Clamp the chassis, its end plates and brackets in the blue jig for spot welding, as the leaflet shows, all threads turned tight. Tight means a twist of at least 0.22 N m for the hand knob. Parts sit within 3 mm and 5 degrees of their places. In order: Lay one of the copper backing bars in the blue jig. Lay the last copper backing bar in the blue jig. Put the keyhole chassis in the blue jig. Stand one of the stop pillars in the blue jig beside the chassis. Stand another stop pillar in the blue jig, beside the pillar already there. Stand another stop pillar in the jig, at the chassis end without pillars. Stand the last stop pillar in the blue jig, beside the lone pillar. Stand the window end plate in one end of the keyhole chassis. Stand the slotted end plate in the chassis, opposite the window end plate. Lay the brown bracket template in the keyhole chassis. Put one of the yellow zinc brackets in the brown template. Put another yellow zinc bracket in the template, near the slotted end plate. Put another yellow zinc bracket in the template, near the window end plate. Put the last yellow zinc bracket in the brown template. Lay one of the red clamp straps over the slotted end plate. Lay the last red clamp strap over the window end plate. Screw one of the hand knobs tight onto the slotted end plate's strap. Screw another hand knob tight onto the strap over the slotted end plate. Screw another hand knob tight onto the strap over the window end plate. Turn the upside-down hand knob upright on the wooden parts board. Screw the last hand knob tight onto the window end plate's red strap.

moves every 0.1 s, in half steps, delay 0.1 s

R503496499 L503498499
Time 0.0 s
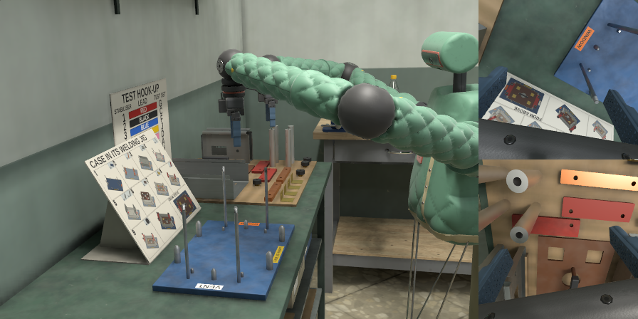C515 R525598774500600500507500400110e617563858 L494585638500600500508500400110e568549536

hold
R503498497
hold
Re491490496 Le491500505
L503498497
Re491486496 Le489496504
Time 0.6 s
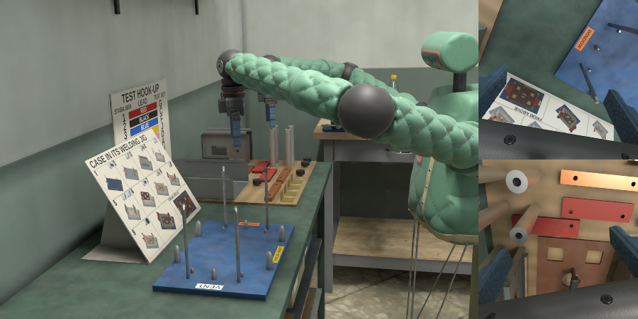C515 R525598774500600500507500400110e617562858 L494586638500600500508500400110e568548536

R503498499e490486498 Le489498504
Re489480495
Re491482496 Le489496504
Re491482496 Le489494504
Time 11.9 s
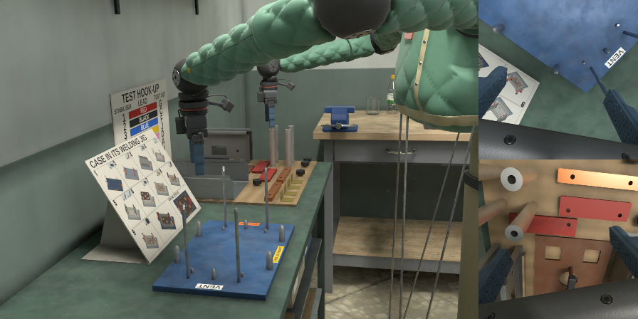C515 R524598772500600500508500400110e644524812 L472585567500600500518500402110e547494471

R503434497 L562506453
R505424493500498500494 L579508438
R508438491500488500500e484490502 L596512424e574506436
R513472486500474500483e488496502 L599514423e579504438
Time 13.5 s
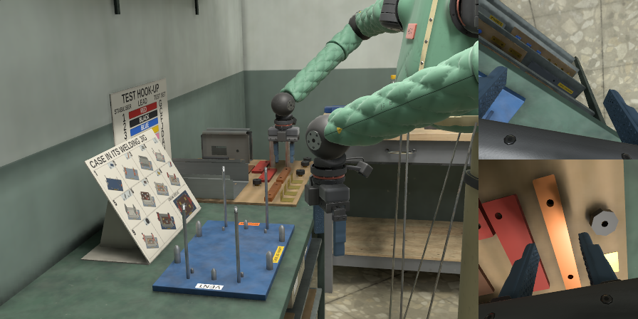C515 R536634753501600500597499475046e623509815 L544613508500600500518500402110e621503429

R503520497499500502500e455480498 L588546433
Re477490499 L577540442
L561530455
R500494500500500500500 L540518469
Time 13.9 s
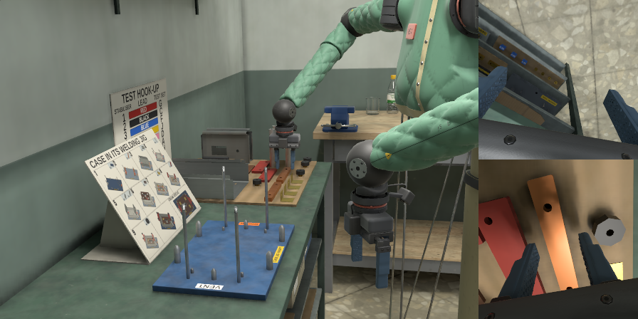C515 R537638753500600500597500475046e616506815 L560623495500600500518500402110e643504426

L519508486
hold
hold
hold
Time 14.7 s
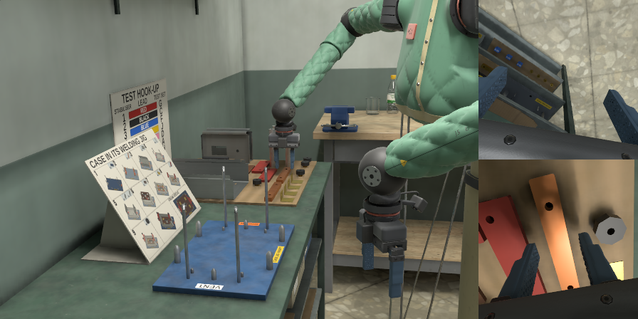C515 R536638753500600500597500476046e615506815 L564625492500600500518500402110e649504426

hold
hold
R503500499
R502508501
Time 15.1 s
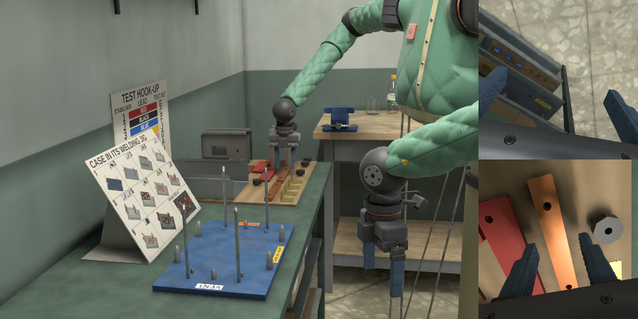C515 R537637753500600500597500476046e616506815 L564625492500600500518500402110e649504426

R499516502
R499520502
R501520503e455490493
R502518501e457488494
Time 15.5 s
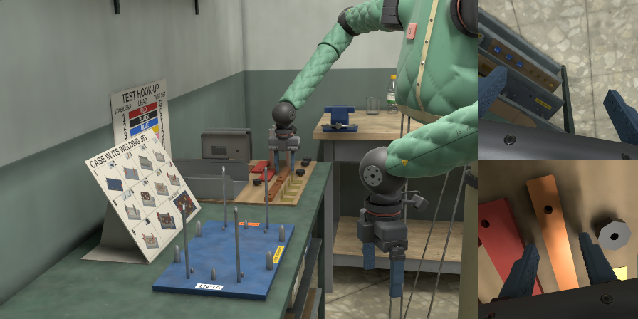C515 R537641753500600500597500476046e612506815 L564625492500600500518500402110e649504426

R503514499
R503508499
hold
hold
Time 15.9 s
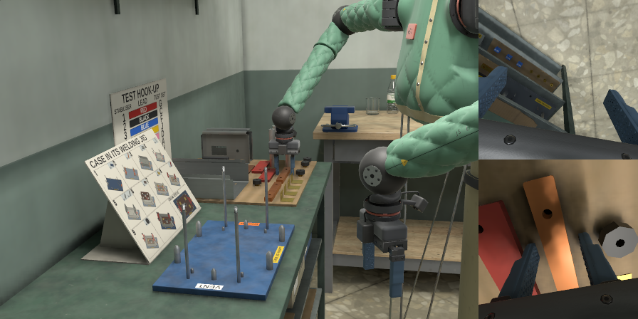C515 R536644753500600500597500476046e607504814 L564625492500600500518500402110e649504426

R503496499500500500460
R503496499500500500460
R502498501500500500460
R502498501500500500474
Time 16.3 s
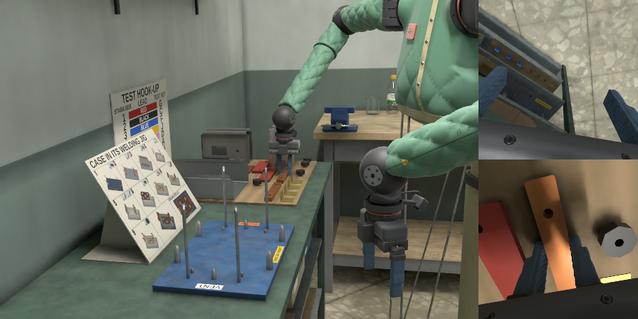C515 R537644753500600500597500476026e607504814 L564625492500600500518500402110e650504426

hold
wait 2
R500478500
R501454498e522490505
R500424489500498500500e530480506
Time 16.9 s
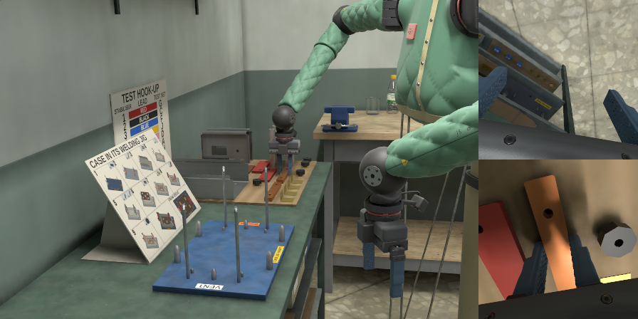C515 R537644753500600500597500476026e608504815 L564625491500600500518500402110e649504426

R498406475500494500500e528476506
R488412442500488500500
R479428408500482500500
R471446385500476500500
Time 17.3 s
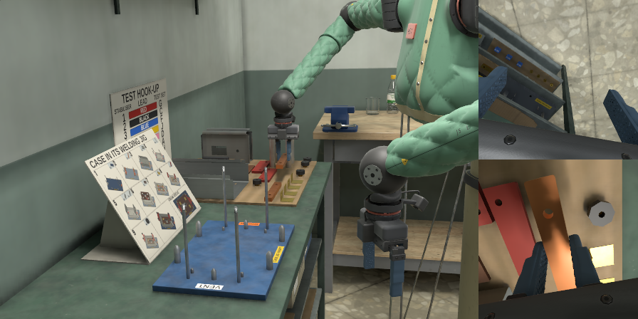C515 R535627748500600500598500480026e614500815 L564624492500600500518500402110e650504426

R467454379498474499500
R470456378497474501500
R471454376497474501500
R476454380499474502500
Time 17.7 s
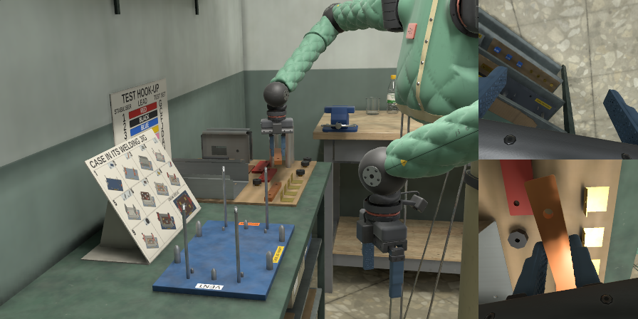C515 R529619727500600500600500495026e594502812 L564625491500600500518500402110e649504426

R475452376500474500500e369506450
R474454380498474499500e369498441
R469454380498474499500
R471456381500474500500
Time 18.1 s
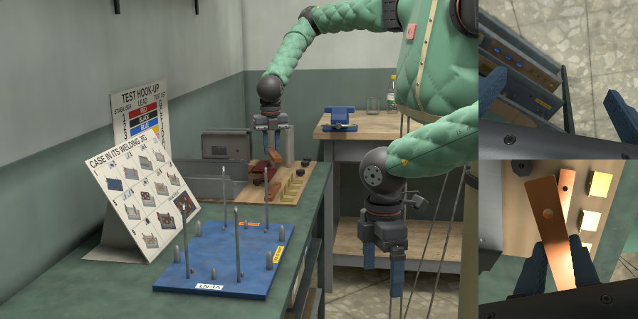C515 R521609698500600500599500517026e569503803 L564625492500600500518500402110e650504426

R471456381497474501500
R471456381497474501500e381490411
R473454381498476499500e385486404
R475454382500476500500e391486398
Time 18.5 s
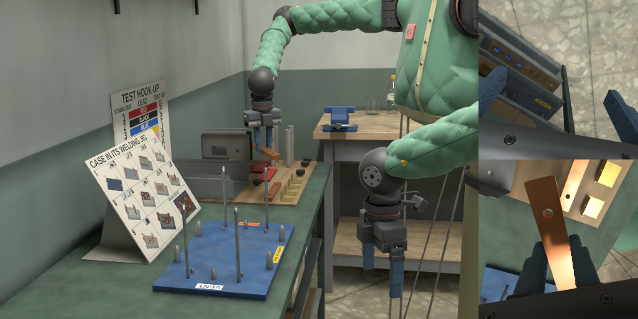C515 R515602677500600500594500533026e544502788 L564625491500600500518500402110e650504426

R472456379497474501500e397486392 Le482498501
R472462379497472501500e403486386
R471468381498474499500e413492388
R470470378498474499500e416492376 Le491504500
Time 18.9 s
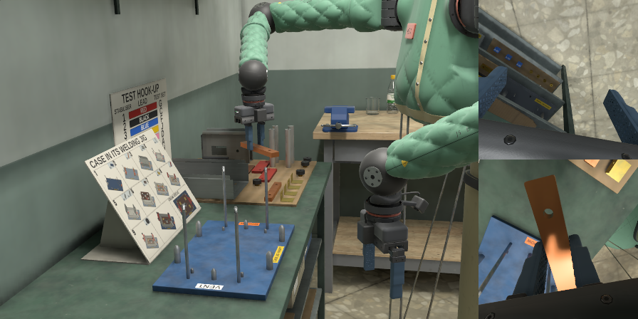C515 R507594648500600500586500552026e522499767 L564625491500600500518500402110e650504426

R470482378500474500500e424496378
R470488378497472501500e433498373
R472494379497472501500e442506372
R470494378497474501500e449508371
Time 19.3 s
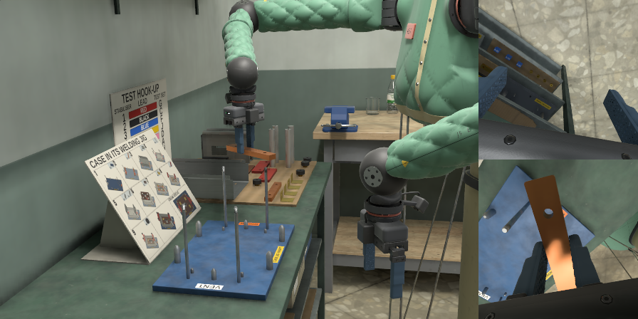C515 R500590622500600501574499568026e506497742 L564625491500600500518500402110e651504426

R469494380498474499500e456506374
R469494380498474499500e464508373
R469494380499474502500e471516372
R470494378499474502500e476514370
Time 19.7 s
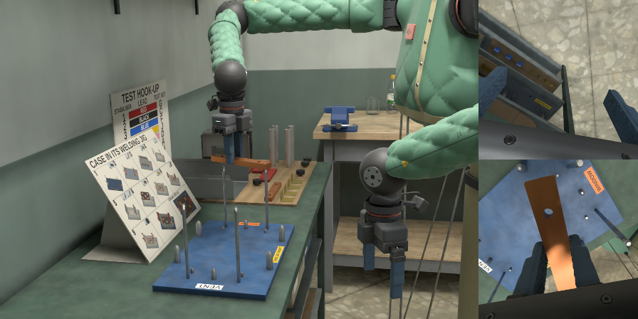C515 R492590596501600500559499581026e496498717 L564625491500600500518500402110e651504426

R472496379498474499500e483516373 Le483502499
R471494376498472499500e489516369
R468490377497472501500e496516369 Le483496499
R470496384497474501500e501522376
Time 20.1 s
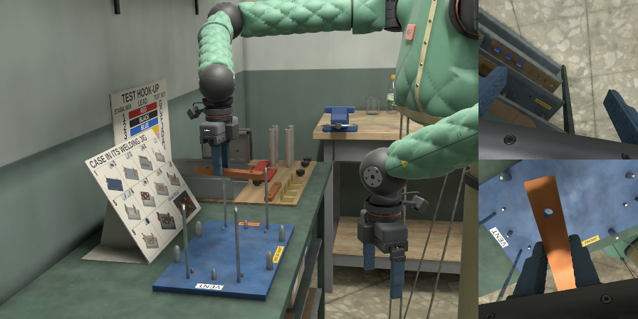C515 R485590569501600501542499591026e491500691 L564625491500600500518500402110e650504426

R473502392497476501500e507530379
R478516416499482502500e510532396
R486542446500488500500e512542422
R494566480e511554450
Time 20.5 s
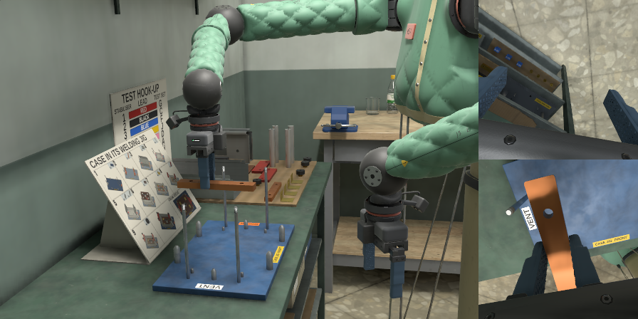C515 R479592546500600500526500597026e491503669 L564625491500600500518500402110e650503426

R496572498e510556467
R499576508497500501500e509552475
R501574507
R504574506
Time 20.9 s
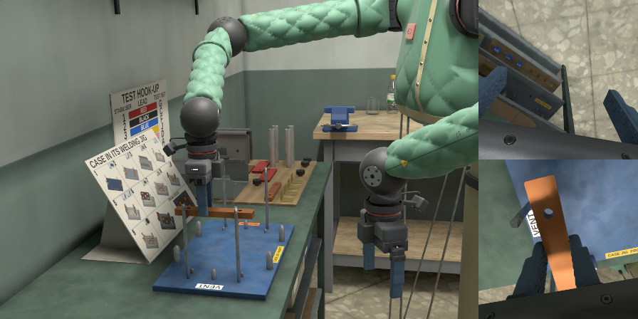C515 R477607543500600500523500597026e493512663 L564625491500600500518500402110e650504426

R503572503
R501574503e515556470
R500570504e515550470
R502558505e515546471
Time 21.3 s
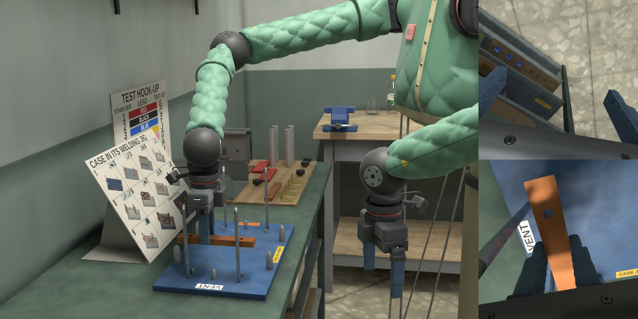C515 R478624543500600500524500597026e494522660 L564625491500600500518500402110e650504426

R503540503e513540475
R503518503e510526478
R502500505500500500500
hold
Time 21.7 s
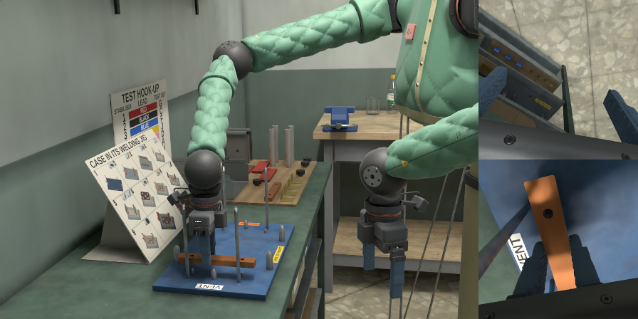C515 R478635543500600500523500597026e496528659 L564625491500600500518500402110e650504426

R503494503
hold
hold
R499494502
R498494504
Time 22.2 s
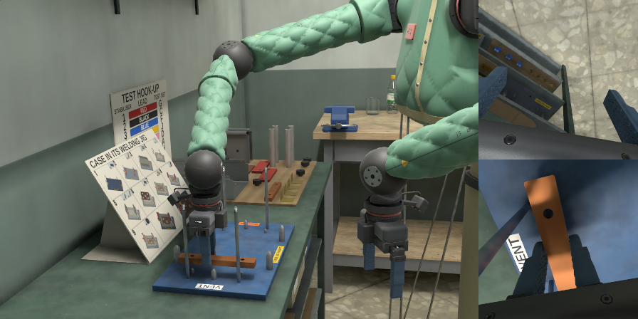C515 R478635543500600500523500597026e496528659 L564625491500600500518500402110e650504426

hold
hold
hold
R503496503
R501500503
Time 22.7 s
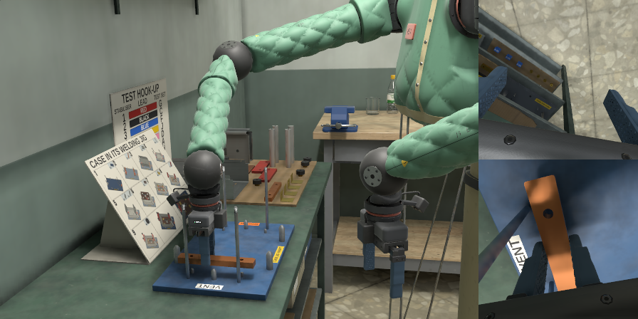C515 R477635543500600500523500597026e496528659 L564625491500600500518500402110e650504426

R501504503
R501504503
R501504503
R501504503
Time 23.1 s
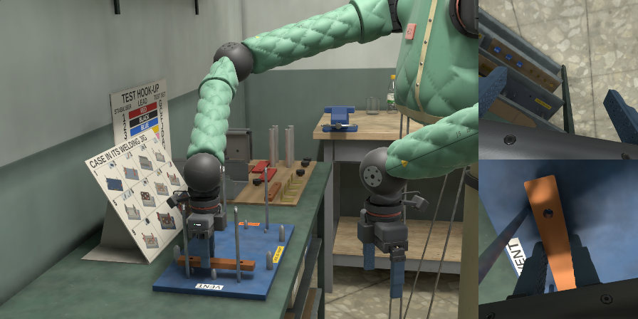C515 R477637543500600500523500597026e496529658 L564625491500600500518500402110e650504426

R504502502
R504502502
R501504503
R501504503
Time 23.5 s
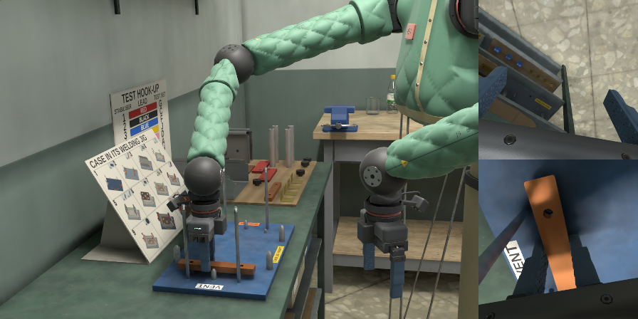C515 R477639543500600500523500597026e497531658 L564625491500600500518500402110e650504426

R501504503
R501504503
R503504503
R503504503
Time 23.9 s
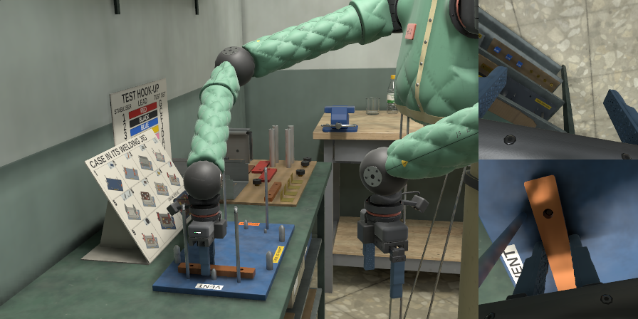C515 R477641543500600500523500597026e497532657 L564625491500600500518500402110e650504426

R501502503
R503492503
hold
R502494501
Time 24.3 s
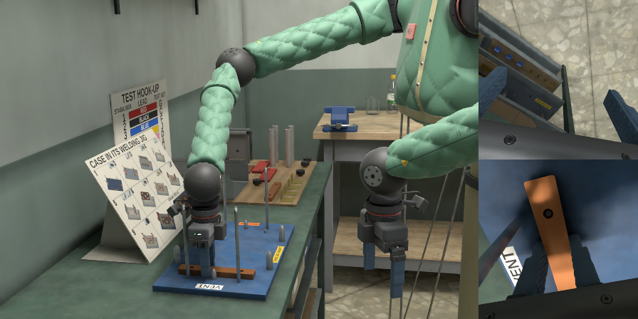C515 R477642543500600500523500597026e498533658 L564625491500600500518500402110e650504426

hold
hold
hold
R501496503500500500512
hold
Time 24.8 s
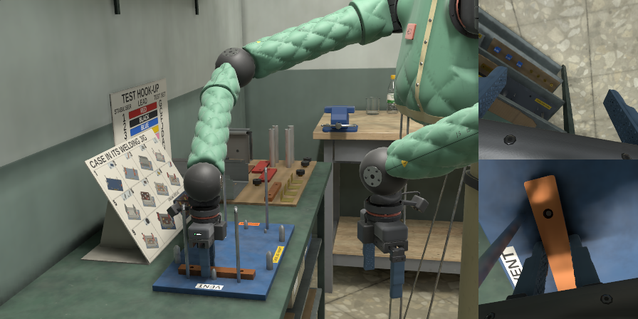C515 R477642543500600500523500597026e498533657 L564625491500600500518500402110e650504426

hold
hold
hold
hold
R503476503
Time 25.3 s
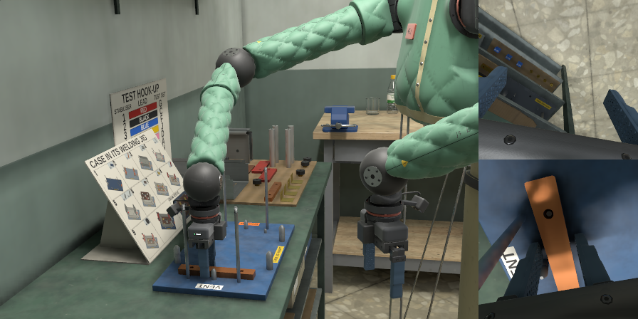C515 R477642543500600500523500597038e498533657 L564625491500600500518500402110e650504426

R503452503
R501418503
R501396503e488450503
R504384511500502500500e484438511
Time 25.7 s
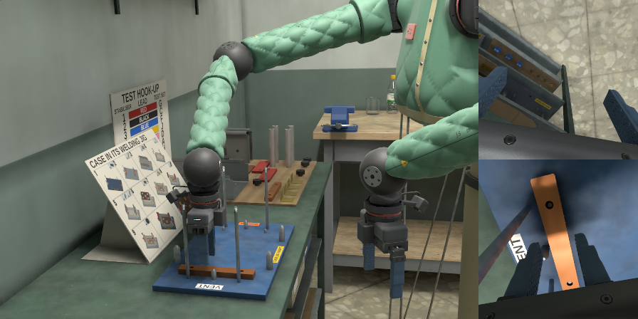C515 R477630543500600500523500597038e496529660 L564625491500600500518500402110e650504426

R509390526500506500500e485442524
R516418559500516500500e486460553
R524446591500526500500e487470580
R530468616501532498500e491482596
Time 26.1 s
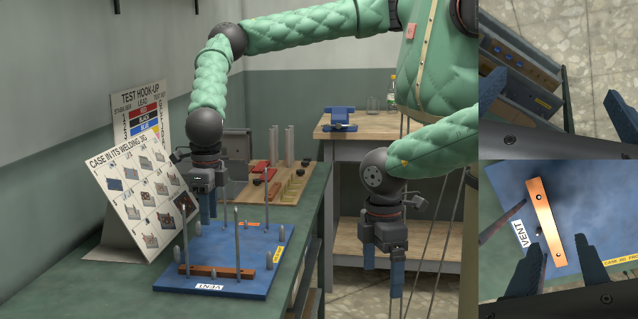C515 R479611551499600500531500595038e492515669 L564625491500600500518500402110e650503426

R533470625501534498500e496486605
R535474631501536498500e502488612
R536476629501536498500e507488614
R536476629501536498500e512486612
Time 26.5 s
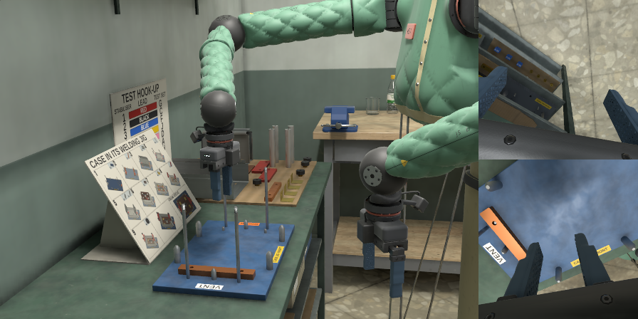C515 R487605576500600500553500584038e492510693 L564625491500600500518500402110e650504426

R535476626500534500500e518484610
R536476629500536500500e525488613
R536478629501536498500e531490618
R534488628501536498500e538496614
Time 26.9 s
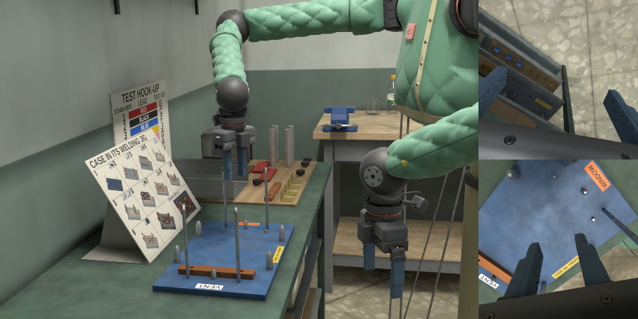C515 R494600602499600499573501568038e497505720 L564625491500600500518500402110e650504426

R534500633501536498500e545500613
R535512631501536498500
R534524628501534498500
R535538626502534501500
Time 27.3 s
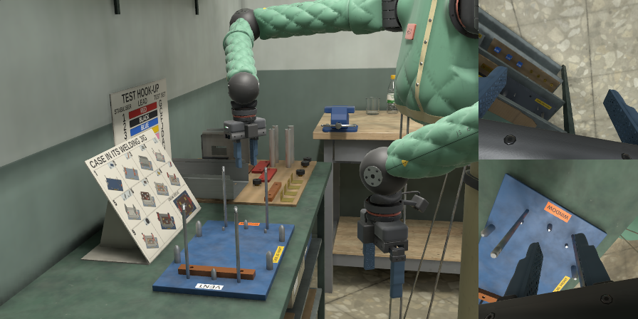C515 R502601628500600499588500547038e507504745 L564625491500600500518500402110e650504426

R533542621502534501500e563518595
R533544619500534500500e568516589
R533544621500534500500
R534546622500532500500
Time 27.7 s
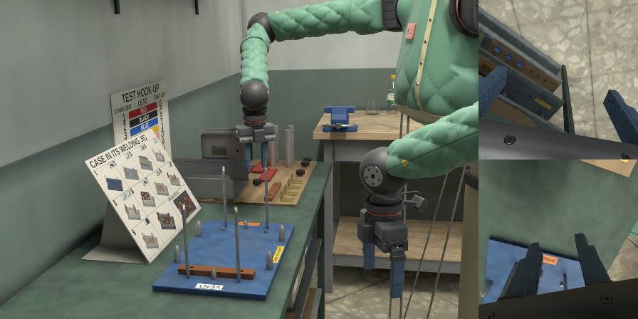C515 R509610653499600500597501524038e523508767 L564625491500600500518500402110e650504426

R533544619501532498500
R534546622501534498500
R533544619500534500500e588498573
R531542618500532500500
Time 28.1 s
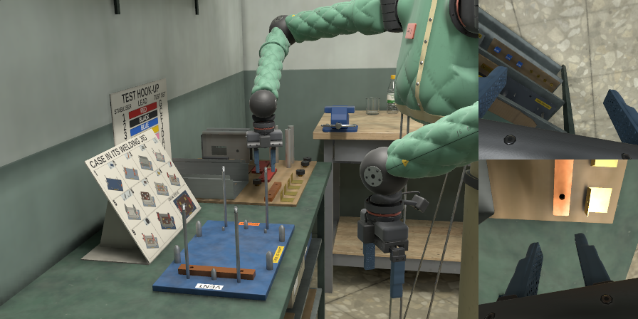C515 R517620678500600500600500500038e543511787 L564625491500600500518500402110e650504426

R530542616500532500500
R528550602502528501500
R522554575502520501500
R511550540500510500500
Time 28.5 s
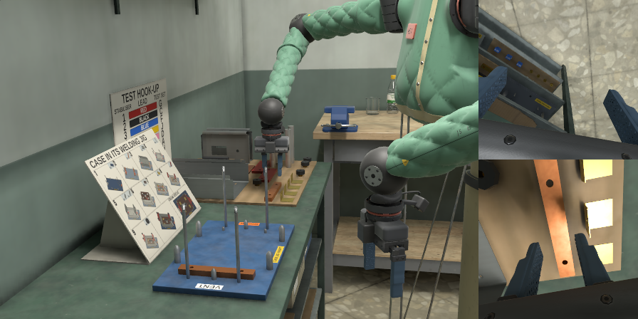C515 R523630700500600500598500479038e563510800 L564625491500600500518500402110e650504426

R504542517500504500500
R501522503
R503506499
hold
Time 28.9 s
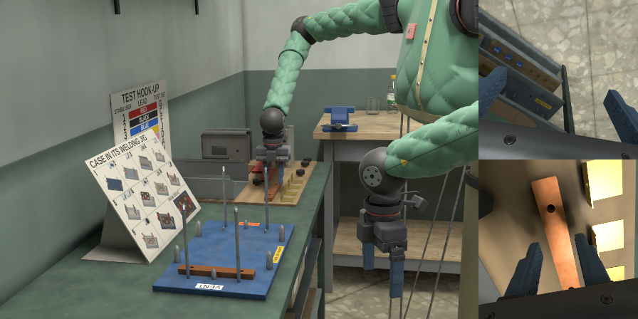C515 R524638704500600500597500476038e565512800 L564625491500600500518500402110e649504426

hold
hold
hold
R500500500
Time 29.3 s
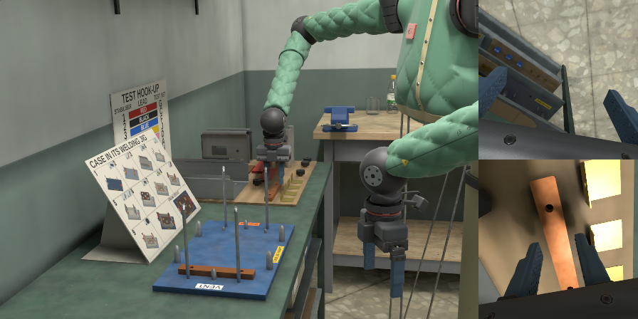C515 R524638703500600500597500476038e565512800 L564625491500600500518500402110e650504426

hold
hold
hold
hold
R502506501
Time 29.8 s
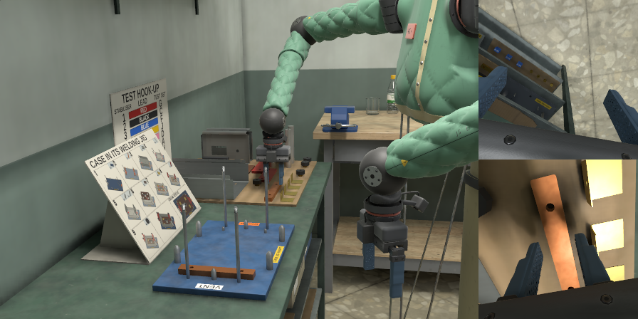C515 R524638703500600500597500476038e564513800 L564625491500600500518500402110e650504426

R502516501
R502520501
R502520501e480506487
R502518501
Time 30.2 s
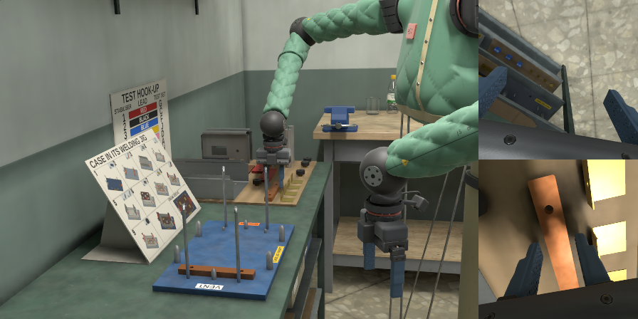C515 R524641703500600500597500476038e563514799 L564625491500600500518500402110e650504426

R502514501
hold
R502500501
R502498501500502500462
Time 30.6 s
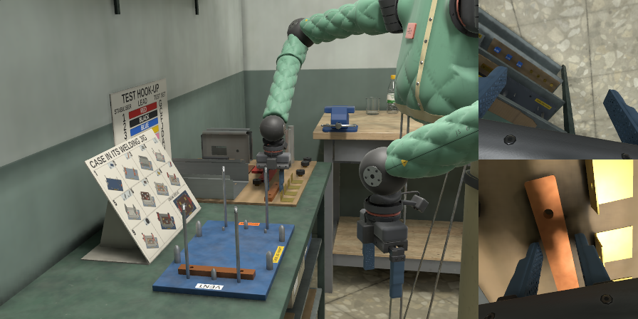C515 R524644703500600500597500476038e561514798 L564625491500600500518500402110e649503426

hold
R502498501500500500500
hold
hold
hold
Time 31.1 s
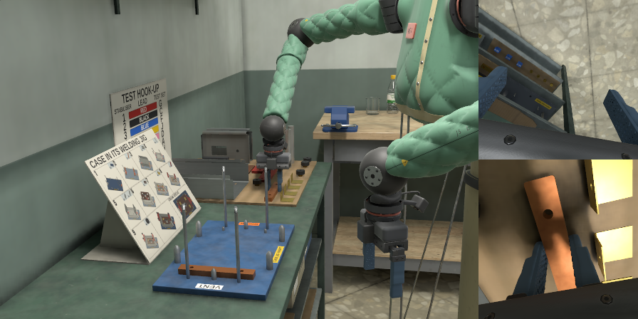C515 R524644703500600500597500475026e561515798 L564625491500600500518500402110e649503426

R502478501
R501454498
R497424486499506502500
R496406468499516502500
R491408435500530500500e466486483
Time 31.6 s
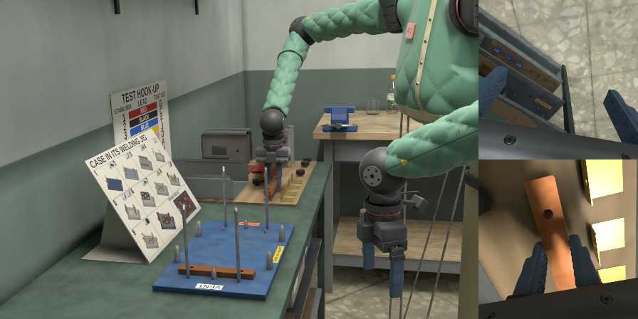C515 R524639703500600500597500475026e564512800 L564625491500600500518500402110e650503426

R483420408500542500500e431498459
R478432390498548499500e411506439
R479436388498548499500
R480434386498550499500
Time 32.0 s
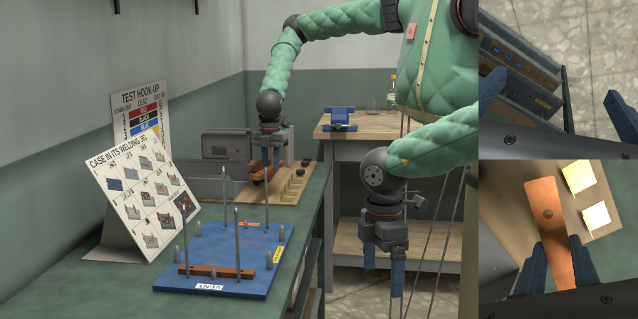C515 R520620686500600501586500449026e554511794 L564625491500600500518500402110e649504426

R482436390499550502500
R482434390499550502500e411504420
R482432390497550501500e413498414
R482434392497550501500e419500410
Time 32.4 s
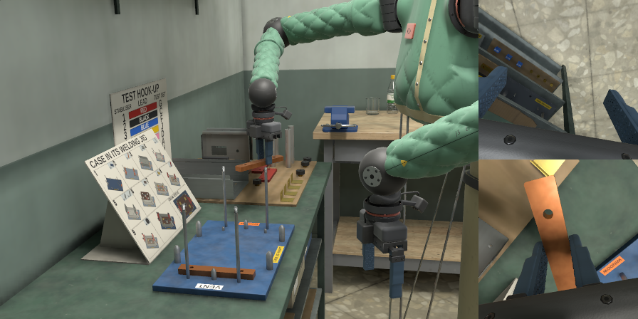C515 R515607662500600501561501421026e535513780 L564625491500600500518500402110e650504426

R481434389499552502500e421500407
R480440386500552500500e420498398
R479450388498552499500e428502395
R480464391497552501500e437508394
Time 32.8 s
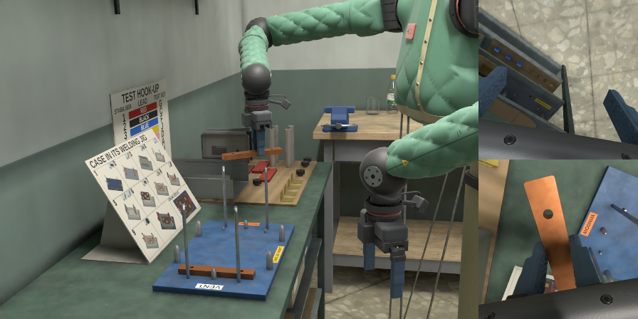C515 R510595638501600501528501404026e518512761 L564625491500600500518500402110e650504426

R482476392499550502500e442516392
R482490396499548502500e449520393
R485508413499542502500e462526407
R491534441499528502500e477534433
